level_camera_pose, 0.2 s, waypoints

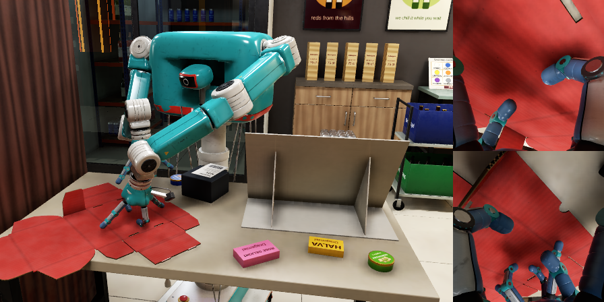R -249 455 1114, 9 99 -9, 67 -12 -74, 43, tips 0 -28 111, 95 0 110, 0 28 111, -95 0 110. L -261 522 973, -24 94 24, 64 34 -69, 40, tips 0 26 110, 94 0 111, 0 -28 111, -95 0 110. Base. Camera 535, 0 31 95, 100 -1 0
R438614529509599491567488426043t500500500i500500500m500500500r500500500 L435631493476594524564534431040t500500500i500500500m500500500r500500500 B500500500

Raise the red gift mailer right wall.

R438614528509599491567488427043i502500499r498500498 L436633494474593527563537432044t500505503i502500498r498500498 B500501494
